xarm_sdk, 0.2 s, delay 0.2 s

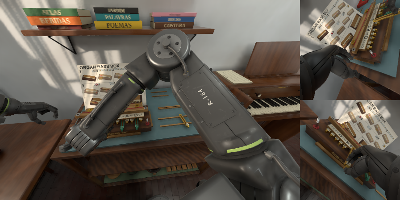R 436 52 106, 8 -2 -100, 98 -20 8, 19, tips 12 25 104, 19 56 105, 5 56 105, -8 36 47, -18 35 43. L 593 273 152, 0 0 -100, -60 80 0, 32, tips 12 -17 104, 20 -62 105, 5 -61 105, -8 -34 55, -18 -32 50. Base. Head -24 40. Camera 131 -32 520, 70 -31 -64, -41 -91 0
right.set_servo_cartesian([435.9, 52.4, 106.4, 175.5, 0.4, 78.4])
right.set_gripper_position(203)
right.move_thumb(12.3, 24.5, 103.7)
right.move_index(19.5, 56.5, 104.8)
right.move_middle(5.1, 56.3, 104.7)
right.move_ring(-8.4, 35.7, 47.1)
right.move_little(-18.1, 34.9, 42.7)
left.set_servo_cartesian([592.5, 273.2, 151.9, -179.9, 0.1, -143.4])
left.set_gripper_position(335)
left.move_thumb(12.3, -17.0, 104.3)
left.move_index(19.7, -61.5, 105.0)
left.move_middle(4.9, -61.1, 105.0)
left.move_ring(-8.4, -34.0, 55.1)
left.move_little(-18.0, -32.3, 49.7)
base.move(0.0, 0.0, 0.0)
head.move(-24.0, 40.0)

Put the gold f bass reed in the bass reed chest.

right.set_servo_cartesian([434.2, 69.5, 90.4, 177.4, 0.3, 74.5])
right.set_gripper_position(46)
right.move_thumb(13.1, 38.6, 99.6)
right.move_index(18.8, 49.4, 102.9)
right.move_middle(5.3, 48.3, 101.9)
right.move_ring(-8.6, 35.1, 46.8)
right.move_little(-17.6, 34.2, 43.3)
left.set_servo_cartesian([593.0, 272.5, 151.8, -179.9, 0.1, -143.4])
left.set_gripper_position(333)
left.move_thumb(12.4, -16.8, 104.3)
left.move_middle(4.9, -60.4, 104.9)
left.move_ring(-8.5, -34.0, 55.2)
left.move_little(-17.5, -32.4, 49.2)
base.move(0.1, 0.0, 0.0)
head.move(-23.9, 39.9)
